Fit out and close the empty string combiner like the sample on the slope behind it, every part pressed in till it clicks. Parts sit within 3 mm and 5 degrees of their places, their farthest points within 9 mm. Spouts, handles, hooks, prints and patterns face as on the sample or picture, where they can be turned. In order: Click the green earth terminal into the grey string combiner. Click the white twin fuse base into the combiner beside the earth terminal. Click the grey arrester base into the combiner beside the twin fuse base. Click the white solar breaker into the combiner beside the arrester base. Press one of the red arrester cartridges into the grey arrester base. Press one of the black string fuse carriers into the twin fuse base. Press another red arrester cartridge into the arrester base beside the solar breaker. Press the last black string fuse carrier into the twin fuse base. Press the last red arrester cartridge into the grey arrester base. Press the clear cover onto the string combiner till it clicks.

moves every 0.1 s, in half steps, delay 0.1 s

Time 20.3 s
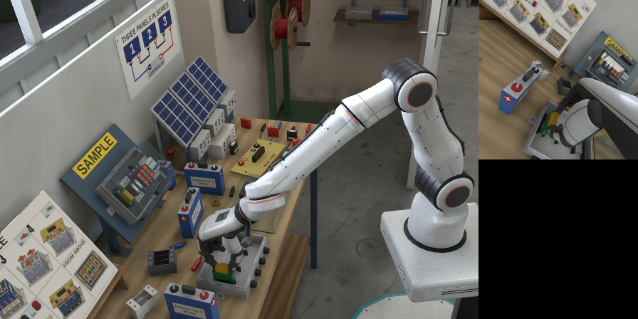C536 R466756484501600500406501534015t521541676i521592678m509564589r486560580l469560572e583635500

R501516502
R501516502
R503516501
R503518501
R503524503
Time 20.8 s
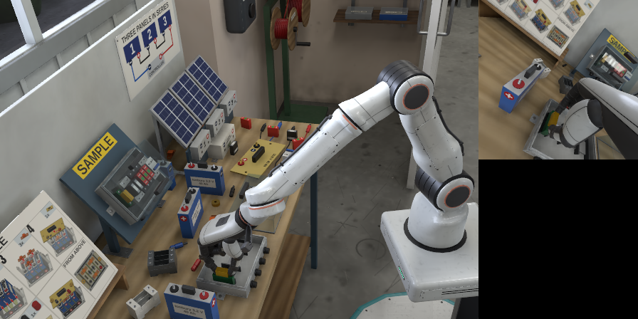C536 R466759484501600500406501533015t521541676i521592678m509564589r486560580l469560572e581636499

R505528502
R505534502
R503534501
hold
R504514500
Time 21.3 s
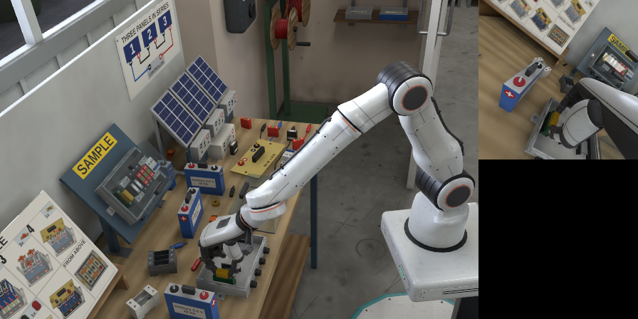C536 R466761484500600500406500534015t520540676i521591678m509564589r486560580l469560572e580637499

R504504500
R503502501
hold
hold
R503498501
R503494501
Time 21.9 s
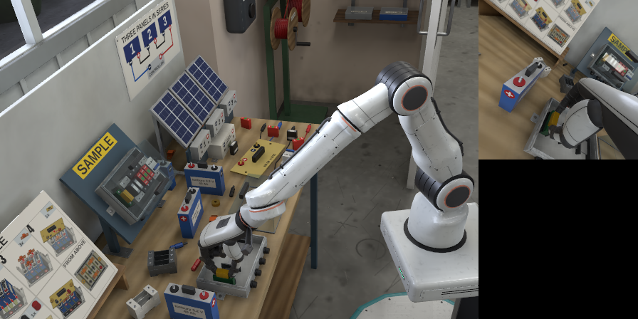C536 R466761484501600500406501534015t521541676i521591678m509564589r486560580l469560572e581637499

R503494501
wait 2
R503496501t501514497i502486497
Rt500499500i500499500
Ri500501500
R503492501t500499500i500501500
R503480501t500499500i500501500
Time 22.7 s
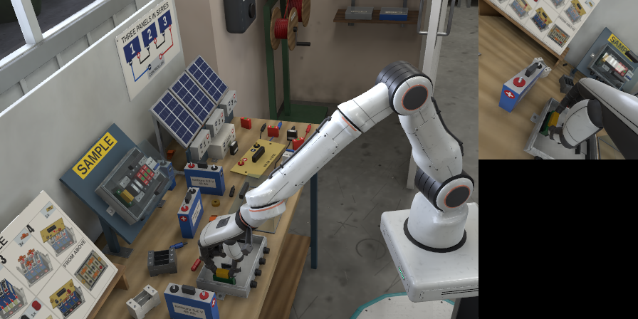C536 R466760484501600500406501534019t521539676i521594679m509564589r486560580l469560572e581636499

R503466501t500497500i500502500
R503450503t500491500i500509499m500498506r500500504l501497503
R503440503t500489500i500511499m500499506r500498505l500498504
R503446501t501492500i500509500m500499508r500496506l501497508
R502460499m500500509r500498508l500499505
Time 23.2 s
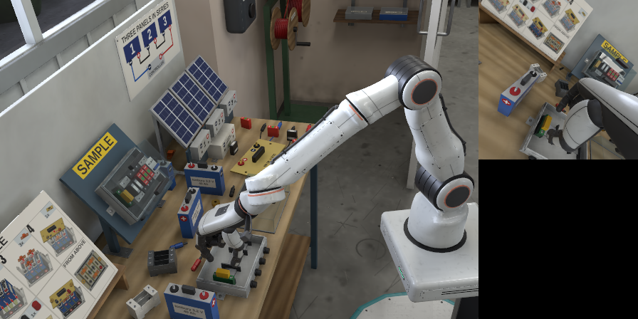C536 R466747484500600500406500534034t521528676i521605678m509563595r486558585l469557577e587634501

R503482501m499500508
Rm499500507r500501505l501500502
Rm500500503r500500503l501500502
Rm500500502r500500503l501500502
Rm500500501l500500502
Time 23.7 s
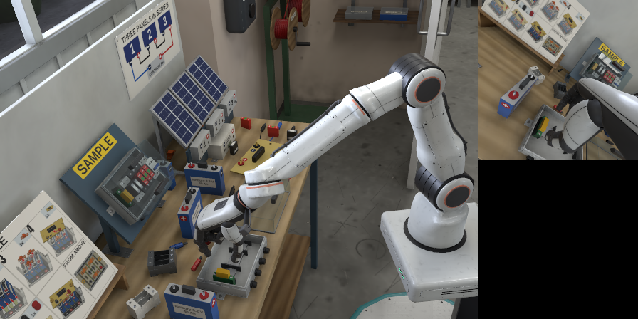C536 R466745484501600500406501534035t521527676i521606678m509562605r486557593l470556582e588633501

Rt500495501i501506501m500500507
Rt500483502i501516502m499505530
Rt500468501i505528501m497535560
Rt500465498i508533498m499576562l501500501
Rt500475496i509524497m500572538
Rt500488497i507513497m503551510
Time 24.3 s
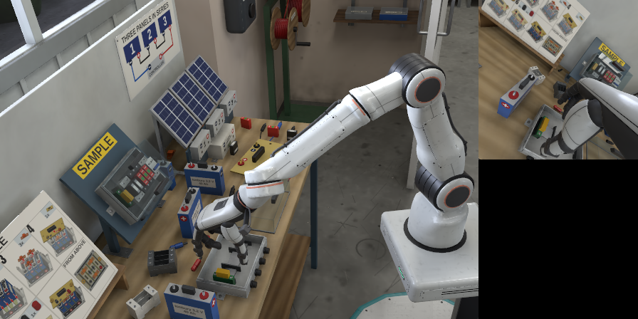C536 R466745484501600500406501534115t521492677i528641679m506615675r486557594l470556584e588633501

Ri504504499m502521500
hold
hold
hold
R493486498501494502500t500512502i500495501m500493500
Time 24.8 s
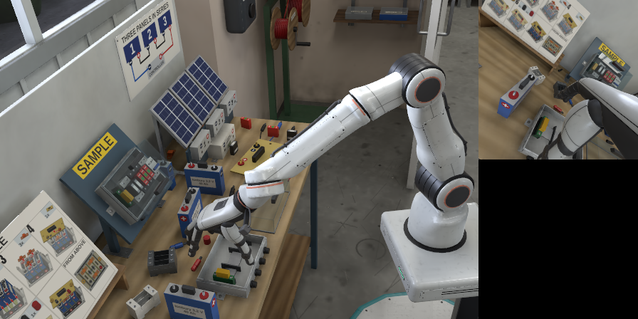C536 R466745484501600500406501534136t521484675i533649677m509649678r486557594l470556584e588633501

R481476495502486506500t500517502i500489501m500488500
R463480489503476507500t500514501i500488500m500487500
R452494487506468509500t500504500i500489500m500494501
R445502485506466509500t500501500i500496500m500494501
R444504483506464509500t500504500m500498500
